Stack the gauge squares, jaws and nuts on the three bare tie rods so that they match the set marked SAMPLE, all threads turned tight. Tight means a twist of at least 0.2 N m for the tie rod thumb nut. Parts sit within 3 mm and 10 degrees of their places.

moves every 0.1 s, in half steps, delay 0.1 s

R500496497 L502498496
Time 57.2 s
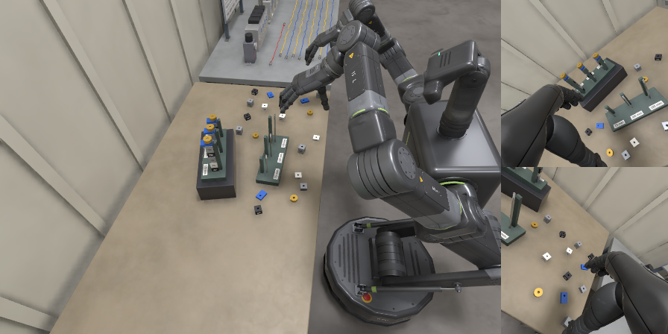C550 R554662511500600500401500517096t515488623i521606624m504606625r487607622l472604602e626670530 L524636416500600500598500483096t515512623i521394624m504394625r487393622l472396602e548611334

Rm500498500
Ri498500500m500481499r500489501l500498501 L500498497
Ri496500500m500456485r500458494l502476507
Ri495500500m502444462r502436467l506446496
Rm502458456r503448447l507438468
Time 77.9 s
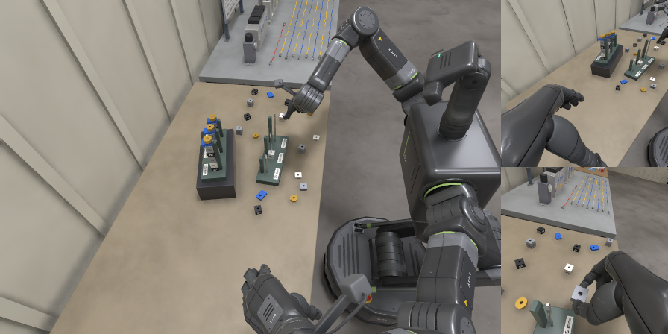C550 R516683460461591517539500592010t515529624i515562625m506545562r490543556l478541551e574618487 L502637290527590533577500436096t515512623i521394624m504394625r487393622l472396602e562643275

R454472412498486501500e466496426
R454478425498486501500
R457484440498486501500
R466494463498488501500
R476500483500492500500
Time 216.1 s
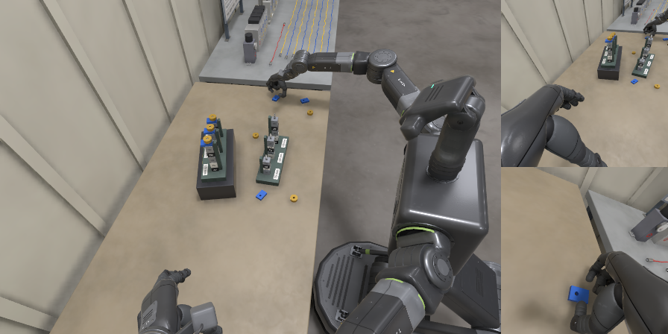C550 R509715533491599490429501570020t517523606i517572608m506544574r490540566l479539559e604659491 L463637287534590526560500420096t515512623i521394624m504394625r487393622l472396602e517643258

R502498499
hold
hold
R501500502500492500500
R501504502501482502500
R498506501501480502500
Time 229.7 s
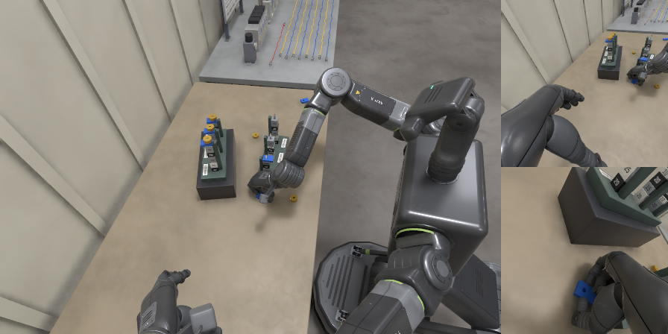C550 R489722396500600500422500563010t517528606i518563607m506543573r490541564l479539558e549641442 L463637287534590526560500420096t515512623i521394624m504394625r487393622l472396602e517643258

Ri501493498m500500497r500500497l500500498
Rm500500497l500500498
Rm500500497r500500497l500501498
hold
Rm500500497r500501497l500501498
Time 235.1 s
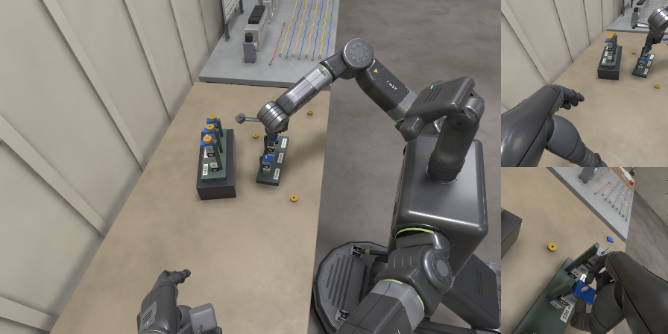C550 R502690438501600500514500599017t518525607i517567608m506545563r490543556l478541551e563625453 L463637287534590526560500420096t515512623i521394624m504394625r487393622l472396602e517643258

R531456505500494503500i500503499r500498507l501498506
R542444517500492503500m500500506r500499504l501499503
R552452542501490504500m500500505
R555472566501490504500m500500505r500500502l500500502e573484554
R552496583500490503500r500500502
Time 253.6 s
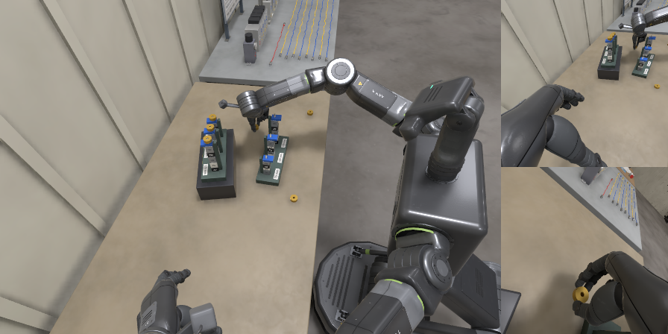C550 R485702472500600500520500598019t514527624i524560626m506562625r490540561l479539556e557643458 L463637287534590526560500420096t515512623i521394624m504394625r487393622l472396602e517643258

R518414512500462500500l500500498
R519414513500464500500r500501497l500501498
R523414511498464501500
R526416509498464501500t503511498r500501498l500501498
R530418508500462500500
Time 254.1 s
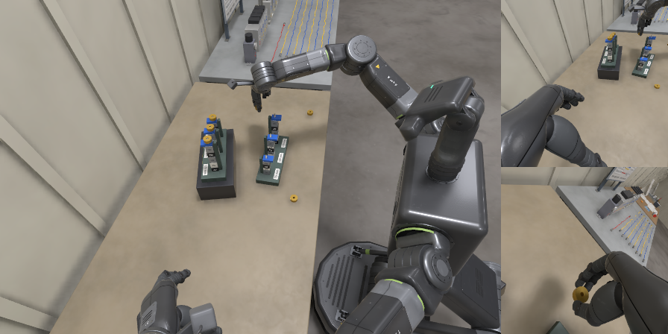C550 R490679474500600500484500599019t514528624i525560626m506562625r490541558l478540553e571630465 L463637287534590526560500420096t515512623i521394624m504394625r487393622l472396602e517643258

R535418504500462500500e556466519
R536418499500464500500r500501499l500501499
R539420492500464500500
R543424484500462500500
R545434473498462501500t501511497r500502499
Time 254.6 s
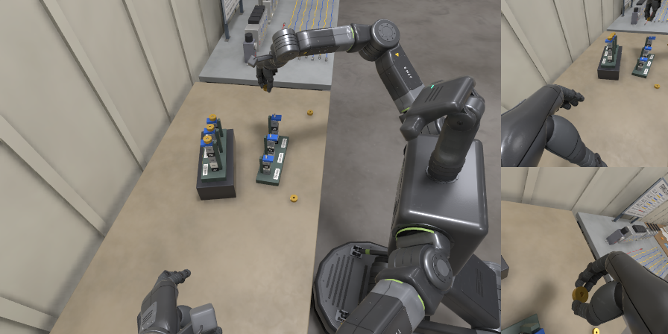C550 R499657474500600500451500587019t516527625i525560626m506562625r490542556l478542551e586622471 L463637287534590526560500420096t515512623i521394624m504394625r487393622l472396602e517643258

R539462455498464501500
R530494439500464500500
R514534443500462500500
R501562457499462498500
R497576475499464498500t502513497i498492498e507532524
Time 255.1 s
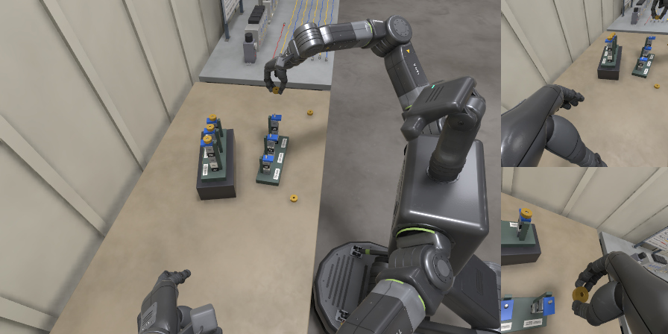C550 R506656460500600500424500564019t515527624i525560626m506562625r490543556l478542551e596622475 L463637286534590526560500420096t515512623i521394624m504394625r487393622l472396602e517643258

R497572485498464501500t502514496m499494498
R500554493498468501500t502516496i498491497
R503536498498474501500
R503516500500484500500
hold
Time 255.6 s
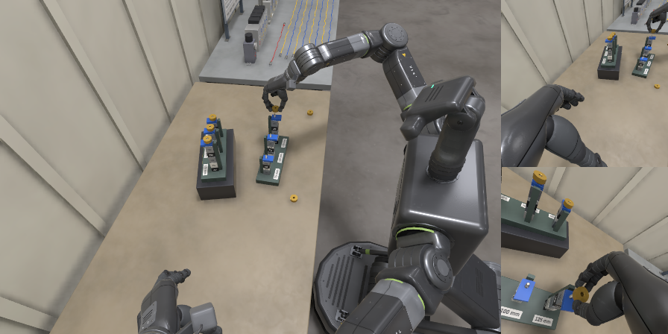C550 R505671457500600500408500540018t515528624i524560626m506562625r490543556l478542551e599631482 L463637287534590526560500420096t515512623i521394624m504394625r487393622l472396602e517643258

hold
hold
R500504500
R496508501
R498508501
R501508502
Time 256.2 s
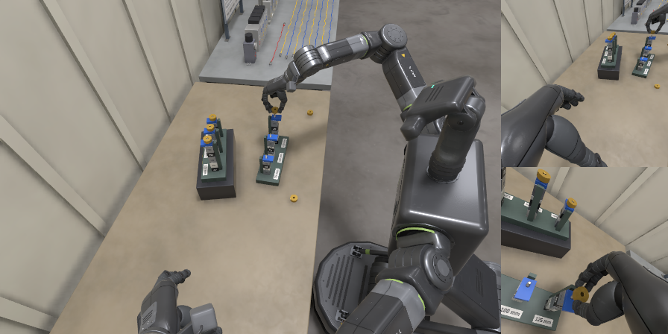C550 R504672457500600500408500539018t515528624i524560626m506562625r490543556l478542551e598632482 L463637287534590526560500420096t515512623i521394624m504394625r487393622l472396602e517643258

R503512500
R503514500
R503508500
hold
hold
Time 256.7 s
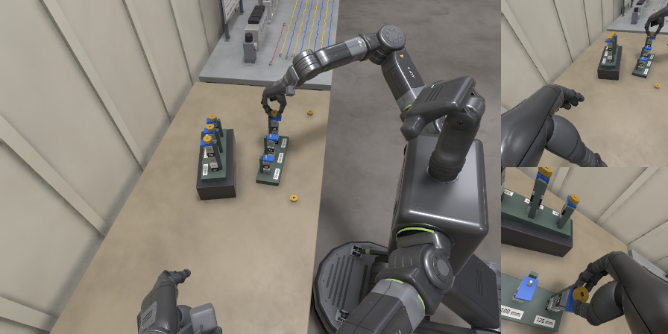C550 R504676457500600500408500539018t515528624i524560626m506562625r490543556l478542551e598633483 L463637287534590526560500420096t515512623i521394624m504394625r487393622l472396602e517643258

R504502502
R504506502500504500500
R502506503500524500500
R501502502500546500500
R501502502500562500500e466468470
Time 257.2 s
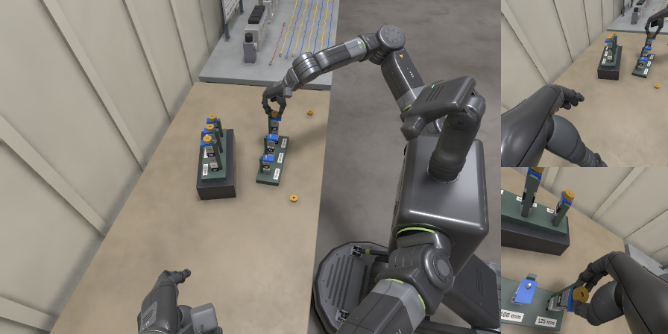C550 R504676457500600500413500550018t514528624i524560626m506561625r490543556l478542551e597633482 L463637287534590526560500420096t515512623i521394624m504394625r487393622l472396602e517643258

R502502503500570500500
R502500503500566500500
R502500503500556500500
R504502502500534500500
Rt505515496
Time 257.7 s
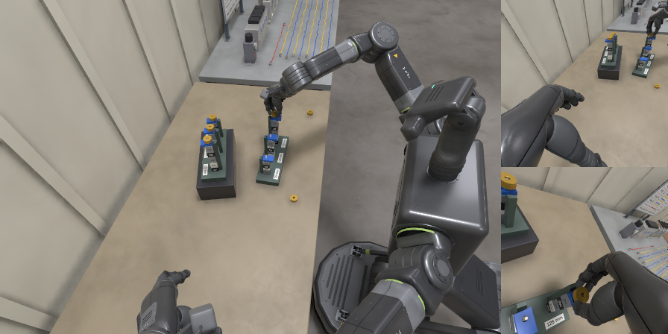C550 R504677457499600500452500588018t513528624i524559626m506562625r490543556l478542551e587626474 L463637287534590526560500420096t515512623i521394624m504394625r487393622l472396602e517643258

hold
hold
Rt502508498i499496499m500497499
Rt499500500i500499500m500500501
Rt499499500i500501500m500501500
Rt500499500i500502500m500502500
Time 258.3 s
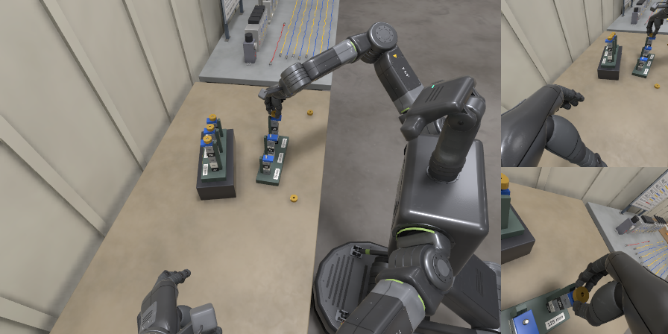C550 R504677457499600500454500589020t514527625i525560626m506562626r490543556l478542551e586625473 L463637287534590526560500420096t515512623i521394624m504394625r487393622l472396602e517643258

Rt500498500i500502500m500502500
Rt500498500i500503500m500503500
Rt501493500i500510500m500507500r500498504l501498502
Rt501496500l501498503
Rt501499500m501505500r500498507l501498506
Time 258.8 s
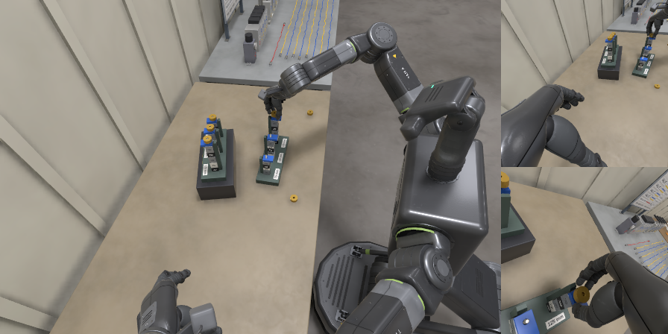C550 R504677457500600500454500589031t514522625i525567626m506568625r490542557l478541552e586625473 L463637287534590526560500420096t515512623i521394624m504394625r487393622l472396602e517643258

Ri499502500
Rr500500503
Rr500500502l500500502
R493496487r500500502l500500502
R476494460
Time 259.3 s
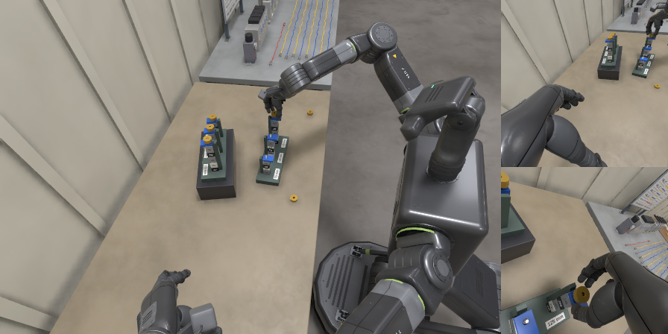C550 R504677457500600500454500589034t514522625i524571626m506571626r490541564l479539558e586625473 L463637287534590526560500420096t515512623i521394624m504394625r487393622l472396602e517643258

R501494467r500500502e487486482
R565496515500496500500l500500501
R580498556500494500500i500500499m499497499r500499501
R537500572499494498500m498491498
R467498540500492500500i499496499m500498499
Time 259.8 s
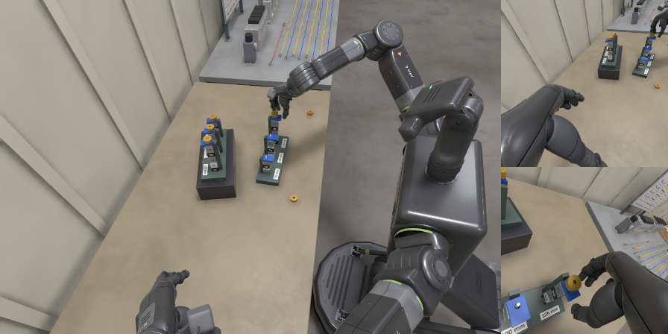C550 R511676459500600500451500587035t514522625i524573626m506572625r490540566l478539560e592625476 L463637287534590526560500420096t515512623i521394624m504394625r487393622l472396602e517643258

R412500480500492500500
R420500437500492500500
R476498426500492503500t510504500
R546498467500494500500e526486506
R595496530500494500500t501501500
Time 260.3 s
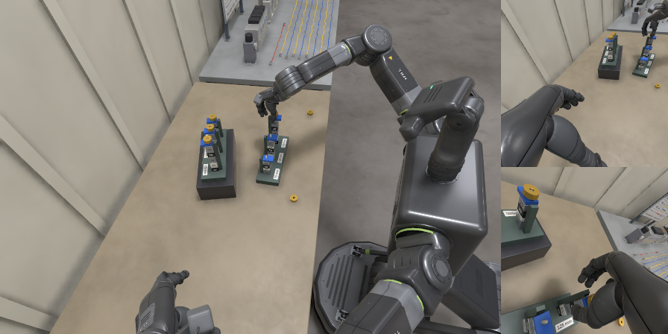C550 R499677451500600500445500583034t515522624i523571625m507571625r490540566l478539560e582626471 L462638286535590526560500420096t515512623i521394624m504394625r487393622l472396602e517643258

R582496569498492501500
R526502575499494498500m498492499
R459498532500494500500
R412500467500492500500
R429500428500492500500
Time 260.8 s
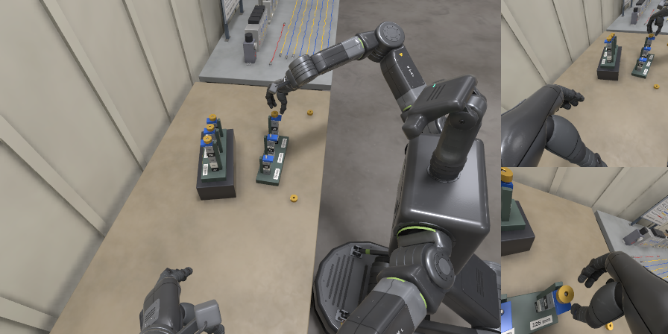C550 R504676463500600499440500580035t513521625i523571625m506571625r490540566l478539560e593628478 L464636287534591525560500420096t515512623i521394624m504394625r487393622l472396602e517643258

R485498424501492502500t509505500e470482472
R548498471501494502500t505505500e530486508
R591496538500494503500t501502500
R573498578498494501500
R517502576499494498500
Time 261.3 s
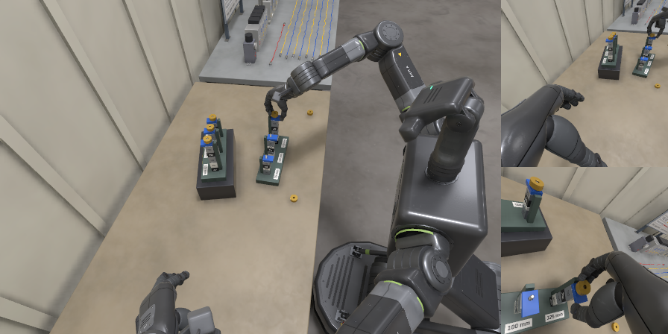C550 R508676457499600500434499575038t515523625i525577626m507574626r490540566l478539560e593626477 L462637286534590526560500420096t515512623i521394624m504394625r487393622l472396602e517643257

R455498527500492500500
R417498456500492497500
R436498421502492499500
R494496423500492503500t510505500e478480476
R553498477500494503500
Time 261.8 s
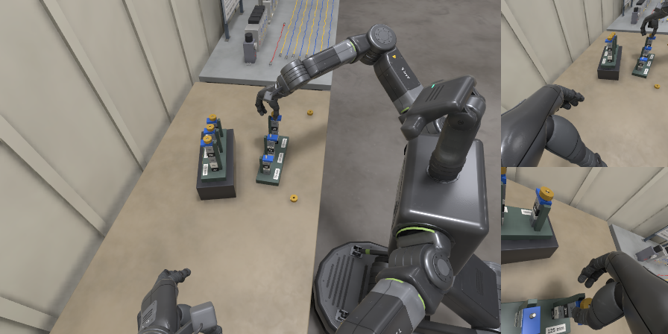C550 R498677453501600500429500570035t513521625i523571625m506571626r490540566l478539560e587628475 L462637287534590526560500420096t515512623i521394624m504394625r487393622l472396602e517643258

R587496549500494503500
R565500584498494501500
R510502576499494498500m499492498
R453498524499492498500m500499499
R421498448500492497500t500499500
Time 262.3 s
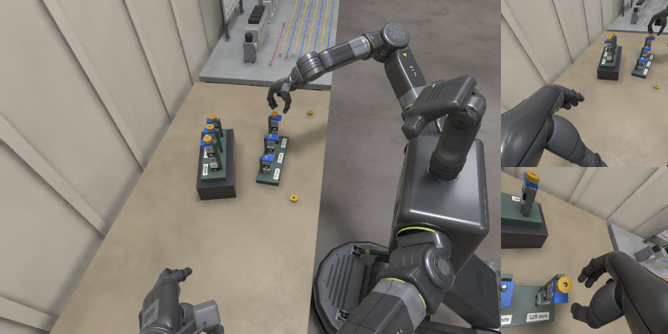C550 R508676465499600499424500565033t515523624i524571625m506571625r490540566l478539560e600631482 L464636287534591525560500420096t515512623i521394624m504394625r487393622l472396602e517643258

R444500415502492499500e433476457
R503498422500494503500t509505500
R556498482501494502500t504505500
R581494558500494503500t501502500
R554498589498494501500
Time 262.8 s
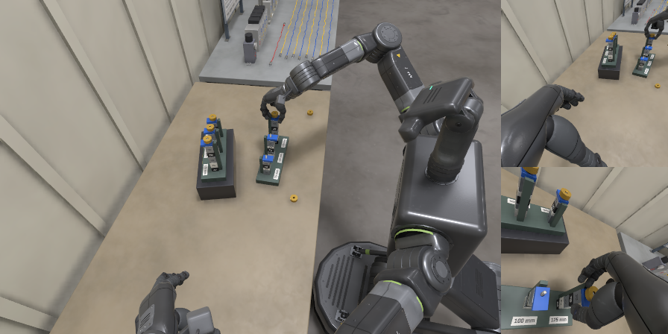C550 R505676452499600500419499559036t515522624i523571625m508576626r490540566l478539560e592628478 L462637286534590526560500420096t515512623i521394624m504394625r487393622l472396602e517643258

R500502576499494498500m498492499
R451500518500492500500m500498500e463496487
R428498441502492499500
R455498409502492499500t499500500
R510496421500492503500t509505500
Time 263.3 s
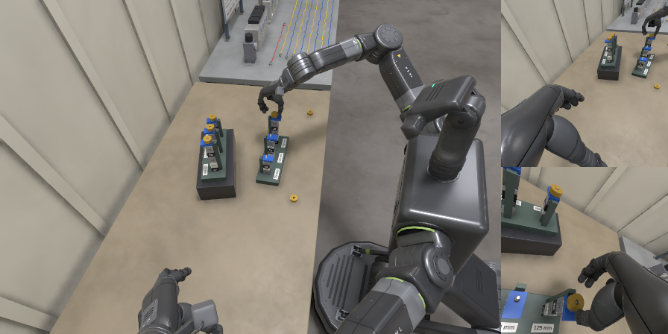C550 R500677457501600500416501553041t507515624i523571625m506571625r490540566l478539560e594631480 L463637287534591525560500420096t515512623i521394624m504394625r487393622l472396602e517643258

R556498489501494502500
R574496565498494501500t501501500
R545498593498494501500e567528536
R493504576499494498500
R450498509500492500500
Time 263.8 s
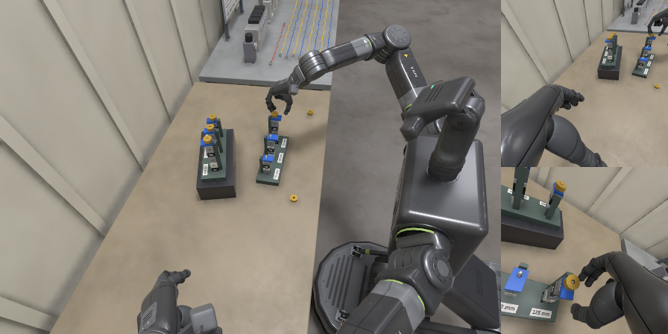C550 R509677463499600500412500548035t515522624i524572625m507572625r490540566l478539560e603634484 L463636287534591525560500420096t515512623i521394624m504394625r487393622l472396602e517643258

R434500432502492499500
R467498406500492500500
R521496426500492503500t509506500
R558496495501494502500e547500518
R567496573498494501500e579520535
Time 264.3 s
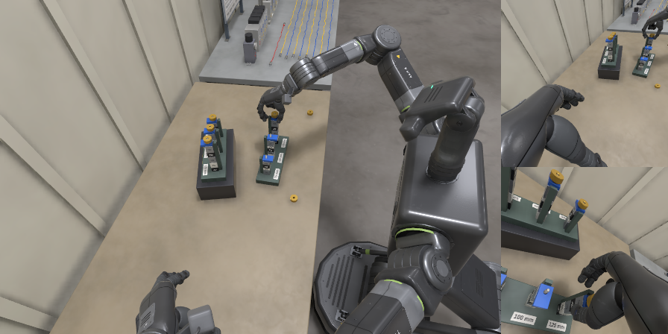C550 R503677450500600501409500541034t515522624i523571625m507571625r490540566l478539560e593631480 L462637286534590526560500420096t515512623i521394624m504394625r487393622l472396602e517643258

R533500597497494500500e557532531
R483504576499494498500m498492498e501520509
R447498506500492500500
R444498425502492499500m499500500
R479498402502494499500m500501500
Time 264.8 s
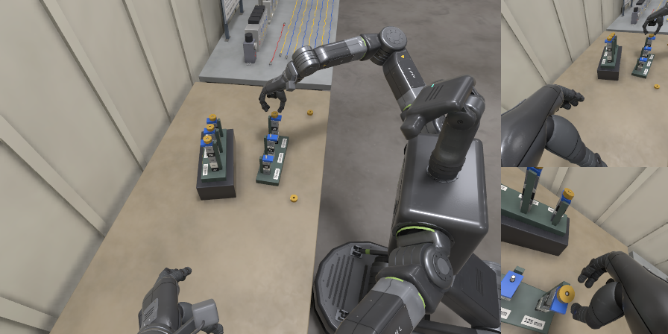C550 R502677462500600499406500535034t514522624i523571625m506571625r490540566l478539560e600635484 L463637288534591525560500420096t515512623i521394624m504394625r487393622l472396602e517643258

R528496426500492503500
R557496501501494502500
R557498580498494501500e573526534
R522500600497492500500
R475502572499494498500m499492499
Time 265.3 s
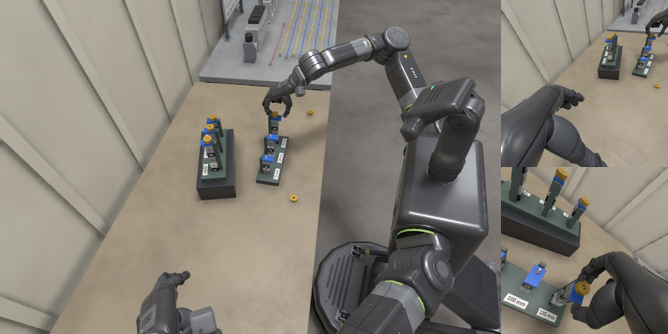C550 R508676459499600500404499528039t515522624i525577626m507575626r490540566l478539560e603635485 L463637286534590526560500420096t515512623i521394624m504394625r487393622l472396602e517643258

R450500499500494500500m500498500
R453498421502492499500
R488496400501492502500
R536496430500492503500e513486498
R556498506500494500500
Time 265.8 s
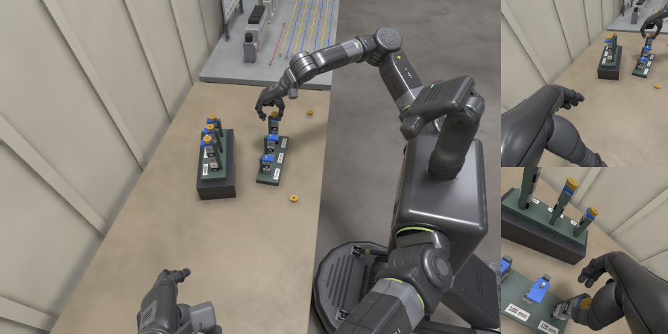C550 R501677451500600500402500521035t514521624i523571625m506571625r490540566l478539560e596634482 L463637287534590526560500420096t515512623i521394624m504394625r487393622l472396602e517643258

R548498584500494500500
R512500602498494501500
R468504569499494498500m498492498
R449500494500492500500m500498500
R461498415502492499500e443472472
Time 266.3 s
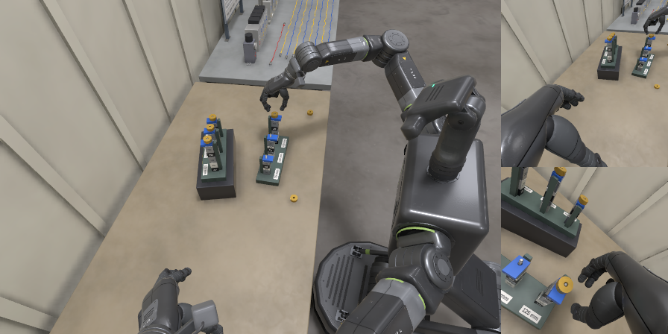C550 R503677465500600499401500514034t515523624i524571625m506571625r490540566l478539560e604639487 L463636288534591525560500420096t515512623i521394624m504394625r487393622l472396602e517643258

R499496400500494500500e473472480
R543494433498492501500
R555496512501494502500m500501500
R538498588500494500500
R509500585497494500500
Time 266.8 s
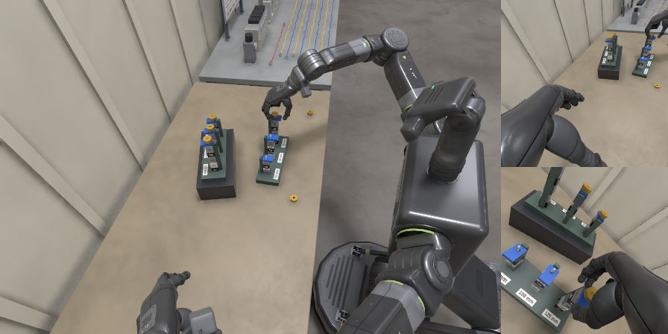C550 R507676453499600500400499507036t515522624i523571625m508576627r490540566l478539560e602636485 L463637286534590526560500420096t515512623i521394624m504394625r487393622l472396602e517643258

R485504520m498492498
R479502471500500500500i499493499
R487498472m500499500
Ri500499500
Ri500501500
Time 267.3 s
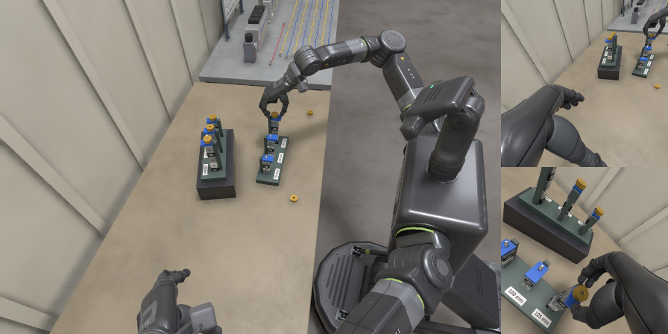C550 R504677457500600500400500505033t515523624i524570625m506571625r490540566l478539560e602638486 L463637287534590526560500420096t515512623i521394624m504394625r487393622l472396602e517643258

hold
hold
Rt500502500i500498500m500497500
Rt500504500i500496500m500495500
Rm500495500
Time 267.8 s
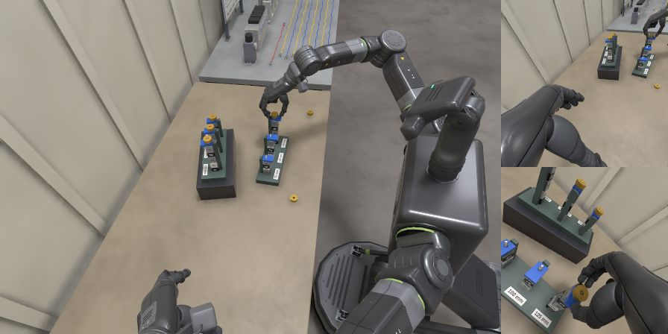C550 R504677457500600500400500506031t516523624i524570625m506570625r490540566l478539560e602639486 L463637287534590526560500420096t515512623i521394624m504394625r487393622l472396602e517643258

Rt499504500i500496500m500495499
R501498502t499503500i500496500m500495499
R501498502500504500500t500503500i500496500m500495500e499490496
R503498500500524500500t500499500i500496500m500501500
R502496499500544500500i500496500m500501500
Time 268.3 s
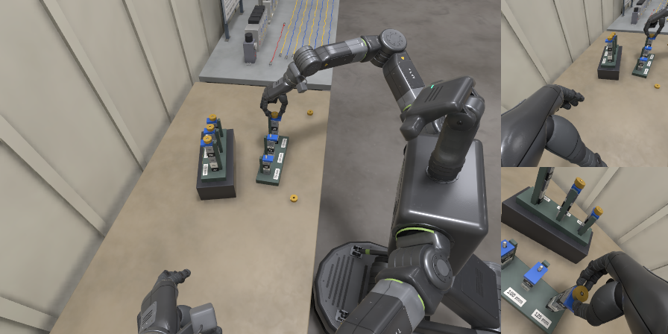C550 R504677457500600500400500509021t515527624i524564625m506564626r490540566l478539560e601638486 L463637287534590526560500420096t515512623i521394624m504394625r487393622l472396602e517643258

R502498499500552500500t500503500i500499500m500497499
R503498500500556500500t501512498i499496499m500492498r500501498l501500498
R503498500500556500500t502518495i499494497m499490496r500500497
R501498502502556499500t502516496m499491497l501500497
R501498502502556499500t503516495i499493498m499489496r500500497e465468468
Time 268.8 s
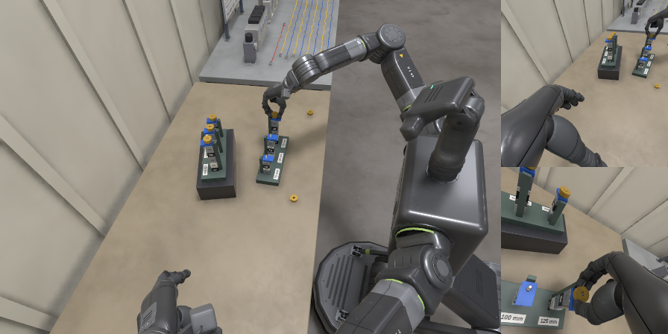C550 R504677457500600499417500556018t514530624i524561625m506564626r490540564l479539558e597631481 L463637287534590526560500420096t515512623i521394624m504394625r487393622l472396602e517643258

R502498503500556500500t504518495m500488496r500500497l501500497
R502498503500556500500t505520494i498492498m499486495
R502498503500556500500t506522493i498492497m499485494r500500497l500500498
R501498502500554500500l500500498
R503498500500552500500t508523492i498492497r499500497l500500498
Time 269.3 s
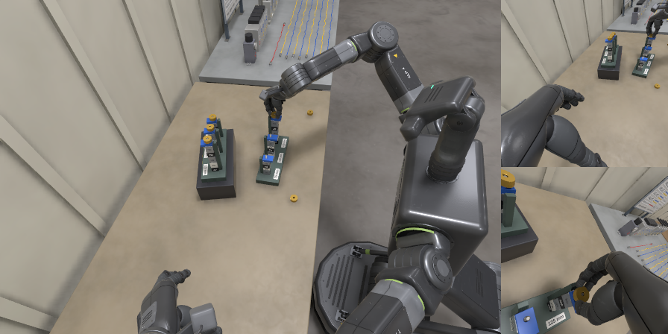C550 R504677457500600500456500590017t511530624i524560624m506563626r491540560l479539554e587625473 L463637287534590526560500420096t515512623i521394624m504394625r487393622l472396602e517643258

R503498500500532500500r499501498l500501498
R503498500500512500500
Rt510522493r500501499l500501499
hold
Rt508517495i499494498m500489495r500501499
Rt503506499i500498500m500496499r499500500
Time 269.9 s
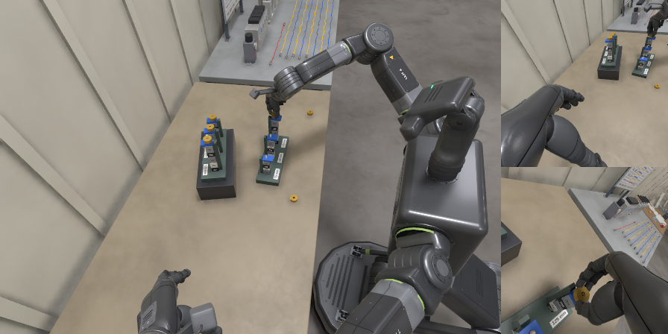C550 R503677457500600500474500597017t511530624i524560624m506563626r490541557l479541552e581623469 L463637287534590526560500420096t515512623i521394624m504394625r487393622l472396602e517643258

Rt499500500i500501500m500501500r500500501
Rt500499500i500501500
Rt500498500i499502500m500501500
Rt501498500i500502500m500502500
Rt502495500i500506500m500506500r500500501l500499501
Rt503495500i500508500m500506499r500499504l501498503
